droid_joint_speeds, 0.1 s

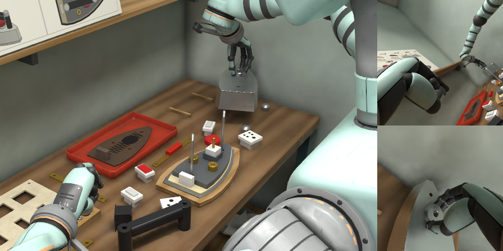R joints 110 72 -118 65 -125 101 -101, 574 -534 114, -5 2 -100, -14 -99 -1, 29, tips 13 18 104, 20 60 105, 5 60 105. L joints 33 79 -35 125 14 24 47, 450 130 167, 33 -78 -53, -20 49 -85, 0, tips 18 -37 67, 15 -39 104, 5 -37 62. Torso joints 174. Base. Camera -43 596 650, 49 -72 -49, -82 -58 3

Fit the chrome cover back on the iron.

[0.70, 0.11, -0.23, 0.39, -0.17, 0.69, -0.13, 0.82, 0.010, 0.020, -0.020, 0.004, -0.012, -0.009, 0.004, -0.014, -0.009, -0.01, 0.00, 0.00, 0.00, 0.00, 0.00, 0.00, 1.00, 0.000, 0.000, 0.000, 0.000, 0.000, 0.000, 0.000, 0.000, 0.000, 0.000, 0.000, 0.000, 0.00]
